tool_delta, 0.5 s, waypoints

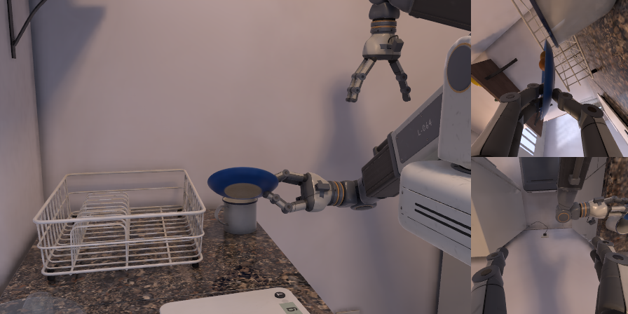R 355 43 1093, 0 100 0, -98 0 -22, 126, tips 0 -75 146, 12 74 147, -12 74 147. L 77 250 964, -95 -12 -30, 7 82 -57, 0, tips 0 10 146, 12 -4 144, -12 -6 147. Camera 372, 0 18 98, 100 0 0

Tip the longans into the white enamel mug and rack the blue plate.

R500500500500500500500 L499489500496499518500t500481492i500519488m500522486
